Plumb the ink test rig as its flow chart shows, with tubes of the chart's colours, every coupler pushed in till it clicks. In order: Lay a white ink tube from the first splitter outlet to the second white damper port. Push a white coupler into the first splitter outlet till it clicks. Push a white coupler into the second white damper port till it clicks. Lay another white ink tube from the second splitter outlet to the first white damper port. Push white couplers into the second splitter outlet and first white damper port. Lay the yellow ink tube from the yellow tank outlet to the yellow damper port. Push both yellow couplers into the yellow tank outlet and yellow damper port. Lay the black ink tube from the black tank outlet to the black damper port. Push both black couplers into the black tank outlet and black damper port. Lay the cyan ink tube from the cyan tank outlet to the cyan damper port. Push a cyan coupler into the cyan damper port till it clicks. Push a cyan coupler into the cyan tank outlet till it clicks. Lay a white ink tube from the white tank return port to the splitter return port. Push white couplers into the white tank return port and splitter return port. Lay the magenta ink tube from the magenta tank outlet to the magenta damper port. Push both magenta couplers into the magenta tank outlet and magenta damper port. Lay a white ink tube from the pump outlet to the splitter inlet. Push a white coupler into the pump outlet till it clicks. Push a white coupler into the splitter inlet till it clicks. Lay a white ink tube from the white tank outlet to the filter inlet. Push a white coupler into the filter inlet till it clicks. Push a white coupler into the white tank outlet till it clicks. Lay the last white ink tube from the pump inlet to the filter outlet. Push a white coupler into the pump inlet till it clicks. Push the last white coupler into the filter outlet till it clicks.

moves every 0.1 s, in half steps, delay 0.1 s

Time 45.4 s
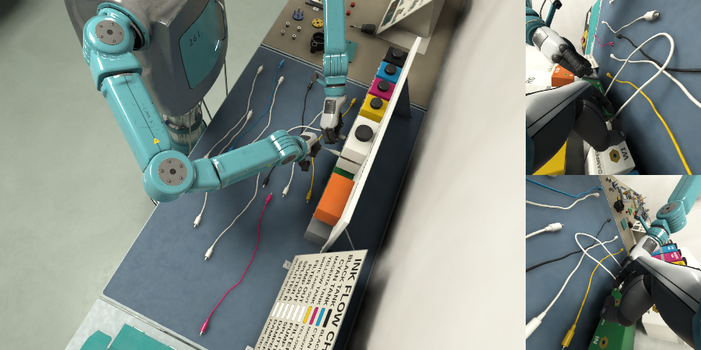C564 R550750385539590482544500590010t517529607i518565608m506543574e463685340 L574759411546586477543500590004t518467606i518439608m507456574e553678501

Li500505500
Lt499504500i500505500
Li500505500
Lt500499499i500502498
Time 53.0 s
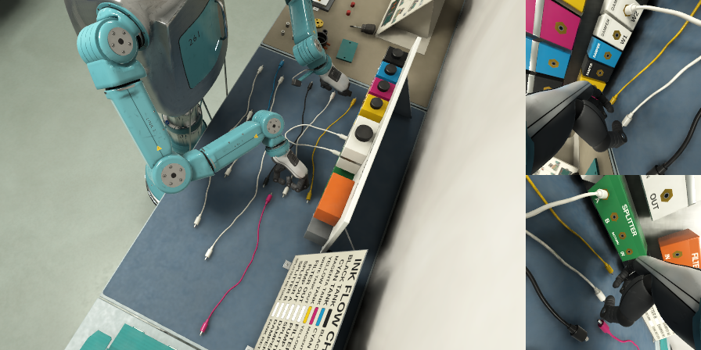C564 R534764369484593466590500456010t517529607i518565608m506544574e457715357 L576764458516593533410500544011t518471606i518434608m506456574e536711525

hold
R500520500 L500522498502500500500e501500494
R502540498502498500500 L500542498
R502542500 L502544498
R500530500 L500532500
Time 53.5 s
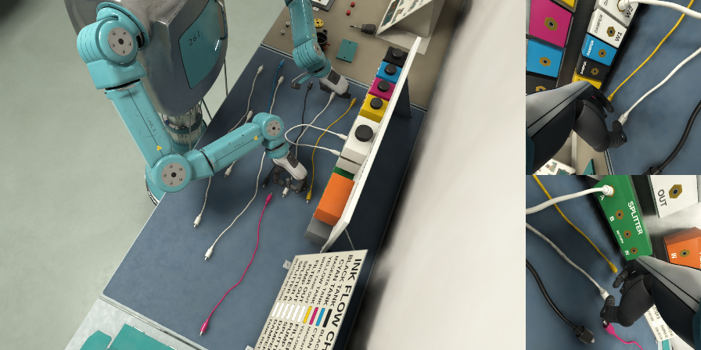C564 R534768369484593466590500456010t517529607i518565608m506544574e457716358 L577768458516593534410500544011t518471606i518434608m506456574e536711524

R498518500 L498518500
hold
hold
R500504500t500502500i500498501 L500502500t500498500i500503500
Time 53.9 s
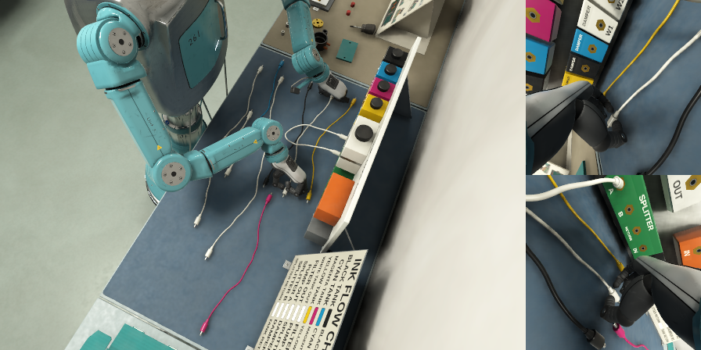C564 R534772369484593467590500457010t517529607i518565607m506544574e456717360 L577772458516593534410500544011t518471606i518435608m506456574e534713524

Rt500504500i500496501 L502504500t500495500i501505500
R500504500500500502500i500495501
Rt500503500i500495500 L500504500i500505500
Rt500502500i500495500 Li500504501
Rt500502500i500495501 L498504502502500500500t500499500i500504501
